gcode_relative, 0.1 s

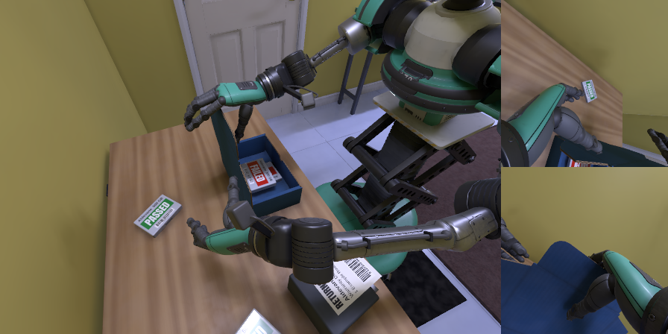R 668 7 223, 62 0 -79, 79 0 62, 96, tips 15 -12 123, 21 106 124, 4 107 125, -12 107 121, -28 105 102. L 719 152 174, 2 -98 -22, -82 -14 56, 96, tips 15 12 123, 21 -106 124, 4 -106 125, -13 -107 122, -28 -104 102. Base. Camera 721 427 552, -20 -65 -73, -93 35 -6

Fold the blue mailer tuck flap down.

T1 G91 G1 X-7.8 Y-0.1 Z-3.0 A0.0 B-0.7 C0.0 S96.0
